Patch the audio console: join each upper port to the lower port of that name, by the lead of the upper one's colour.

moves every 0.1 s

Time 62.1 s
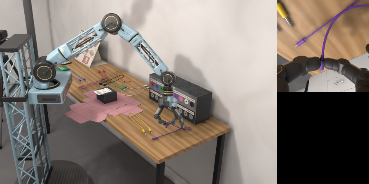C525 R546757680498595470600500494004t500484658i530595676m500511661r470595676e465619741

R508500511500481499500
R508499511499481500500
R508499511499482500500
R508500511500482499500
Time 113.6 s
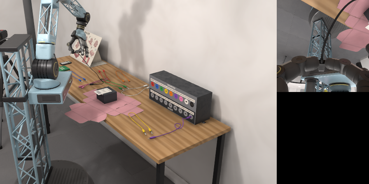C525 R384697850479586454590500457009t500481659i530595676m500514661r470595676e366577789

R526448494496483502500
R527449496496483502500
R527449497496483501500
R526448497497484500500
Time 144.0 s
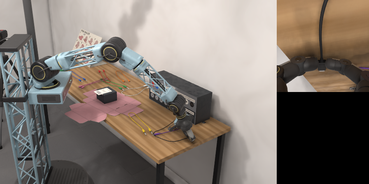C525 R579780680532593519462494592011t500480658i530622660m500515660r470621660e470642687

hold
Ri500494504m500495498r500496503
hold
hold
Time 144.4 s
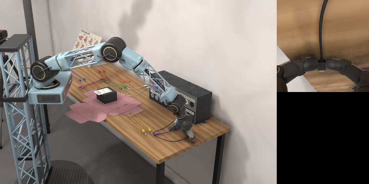C525 R579780680532593520462494592011t500480658i530620661m500514660r470616664e470642687

R500503500
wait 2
R500502500
R500501500
R500499500
R500496500
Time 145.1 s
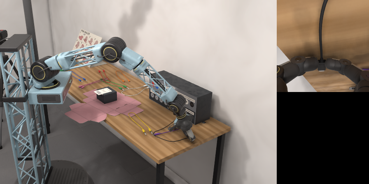C525 R579780680532593520462494592011t500480658i530619661m500514660r470616664e470642687

R500491500
R500487500t500504498i500497503m500494497r500498502
R500482500t500505498i500496503m500493497r500495504
R500480500i500493505m500492496r500492505
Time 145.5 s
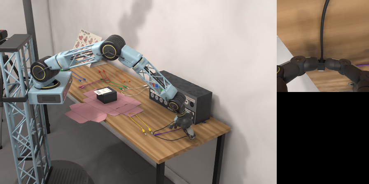C525 R579776680532593519462494592010t500480658i530616664m500514660r470615665e468639687

R500481500i500492505r500492505
R500487500t500506497i500492505m500491496r500492505
R500493500i500492505r500492505
Ri500492505r500492505
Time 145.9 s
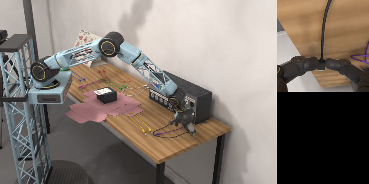C525 R579769680532593519462495592010t500480658i530607670m500514660r470605671e467635688

Ri500492504r500493503
Ri500492504r500496502
R500499500m500490494
R500493501t500509495i500498501m500486492r500499500
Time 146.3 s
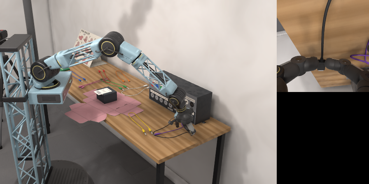C525 R579769680532593519462495592010t500480658i530597675m500514661r470598675e467635688

R500485501500499500500t500510495i500499500m500485491r500498501e497490505
R499473502500498500500i500499500m500484491e494483507
R498462504500498500500r500498501
R498451506500497500500
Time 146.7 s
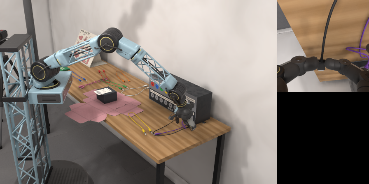C525 R579759680532593520460495591010t500480659i530595676m500514660r470596676e464628690

R497447508500496500500
R495453515500495501500t500512494i500500501m500483490
R492464524500493501500t500513492m500481488
R488478536500491501500i500501500m500480487r500501499
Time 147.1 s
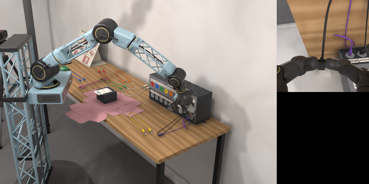C525 R577742685531593521455495589010t500480659i530596676m500514661r470595676e458617694

R485489543500489501500m500480488e493483516
R484500546500490501500i500499500m500481488r500500499
R486507544500491501500t500510494m500484491r500499501
R489512533500494501500r500499501
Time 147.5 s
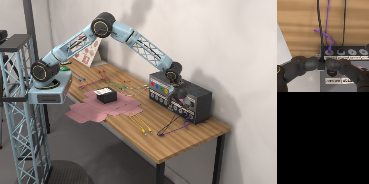C525 R570739705527593525442495581010t500480659i530595676m500514661r470595676e456611700

R492514523
R495514515501499501500
R497510509
hold
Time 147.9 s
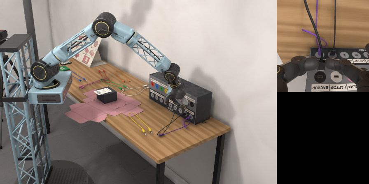C525 R568744712525593526439494579010t500480659i530595676m500514661r470594677e457612701

hold
hold
hold
R503500502
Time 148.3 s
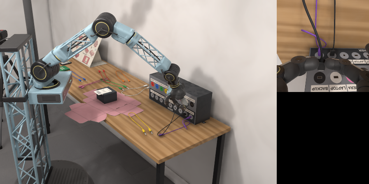C525 R568744712525593526439494579010t500480659i530595676m500514661r470594677e457612701

R506500504499499500500
R511501507
R514500510498499499500
R516501512498500499500
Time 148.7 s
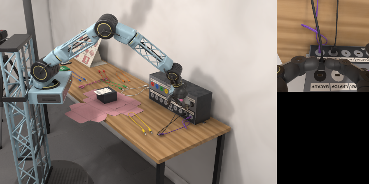C525 R573744715525594525438495579010t500480659i530595676m500514661r470594677e459614704

R515500511498500499500
R512500508
R509499505499500500500
R504500503499500500500
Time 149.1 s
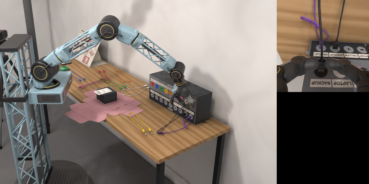C525 R577744718525594523438497579010t500480659i530595676m500514661r470594677e462617707

hold
hold
hold
R502501501
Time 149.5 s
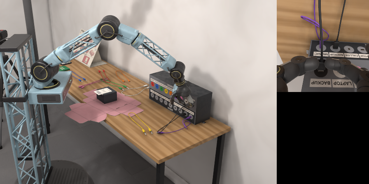C525 R577745718525594523438497579010t500480659i530595676m500514661r470594677e462617708

R503502502
R504503503
R505503504
R505502504
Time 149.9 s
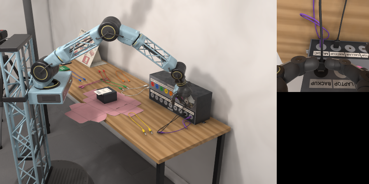C525 R579746720525594523438497579010t500480659i530595676m500514661r470594677e464619709

R505502504
R505501503
R504500503
R503500502t500512493m500483490
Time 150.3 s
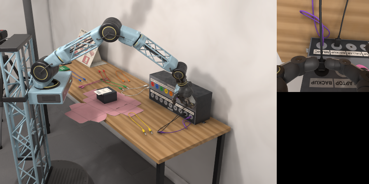C525 R581746720525594523438497579010t500480659i530595676m500514661r470594677e465620709

Rt500514492m500480488
Rt500515491m500477486
Rt500517489m500475483
Rt500520487m500471480
Rt500521486m500470478
R501500501t500516490m500476485
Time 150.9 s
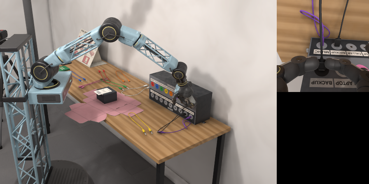C525 R581746720525594523438497579010t500481659i530595676m500514661r470594677e465620709

R500500501t500506497m500491496
Rt500499500m500499500e500500503
Rm500501500
Rt500498500
Rm500502500
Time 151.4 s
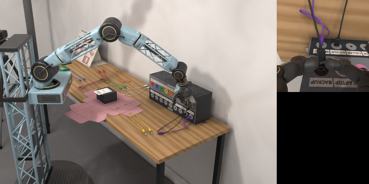C525 R581746721525594523438497578011t500480659i530595676m500514661r470594677e465620710

R499501499t500496500m500504500
Rt500494500i500510495m500508500r500509496
R499502500499500499500t500496499i500517491r500515492
R498504501498499498500t500498499i500517491r500518490
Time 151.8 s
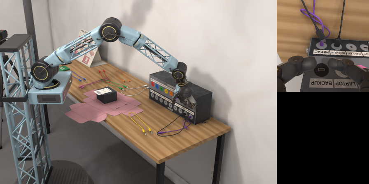C525 R581746720526594523438498578022t500475659i530603673m500520661r470601673e465620710

R496507501497498498500t500500499i500516489r500516489
R496507501497498498500i500514489r500515489
R497506500497498498500t500501500i500511491m500500499r500512490
R498503500i500508494
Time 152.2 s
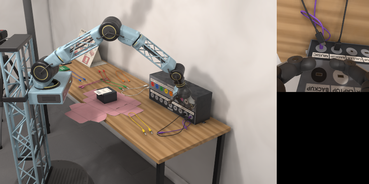C525 R579749721528594520436503577024t500475658i530621660m500522661r470620661e464619711

hold
R500500500r500502498
hold
hold
R502500500
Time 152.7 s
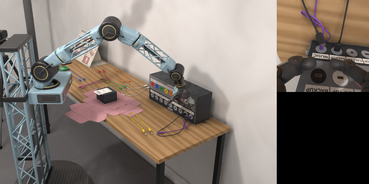C525 R579750721528594519436504576023t500476658i530625657m500522660r470624657e464619711

R503499499t500502500m500499500
R504499499t500505500m500495500
hold
R501500500t500504500m500495500
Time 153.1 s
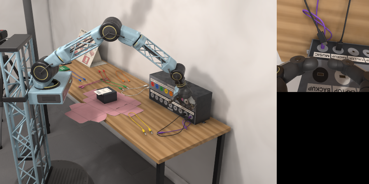C525 R581749721528594519436503576016t500479658i530625657m500519660r470624657e465620711

Rt500503500m500495500
Rt500503500m500495500
Rt500503500m500495500
Rt500504500m500495500
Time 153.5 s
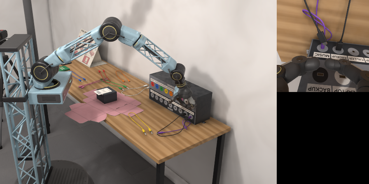C525 R581749721528594519436503576008t500482658i530625657m500513660r470624657e465620711

R500500501t500504500m500495500
R499500502t500504500m500495500
R500501504t500505500m500496500
R502501505
